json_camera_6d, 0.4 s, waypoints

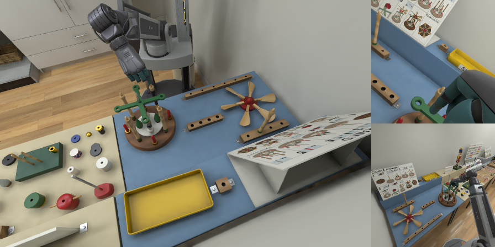R -154 -181 688, 22 43 87, 50 72 -48, 17, tips 15 22 122, 15 72 123, 7 36 87, -9 32 78, -19 32 71. Base. Camera 1549, -5 -53 -85
{"arm": {"position": [-0.154, -0.181, 0.688], "rotation": [0.834, -0.549, 0.055, 0.504, 0.717, -0.482], "gripper": 0.017, "thumb": [0.015, 0.022, 0.122], "index": [0.015, 0.072, 0.123], "middle": [0.007, 0.036, 0.087], "ring": [-0.009, 0.032, 0.078], "little": [-0.019, 0.032, 0.071]}, "base": [0.000, 0.000, 0.000]}

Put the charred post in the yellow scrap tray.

{"arm": {"position": [-0.149, -0.183, 0.699], "rotation": [0.798, -0.597, 0.084, 0.563, 0.688, -0.458], "gripper": 0.017, "thumb": [0.015, 0.022, 0.122], "index": [0.015, 0.072, 0.123], "middle": [0.007, 0.036, 0.086], "ring": [-0.009, 0.031, 0.078], "little": [-0.017, 0.032, 0.070]}, "base": [0.000, 0.000, 0.000]}
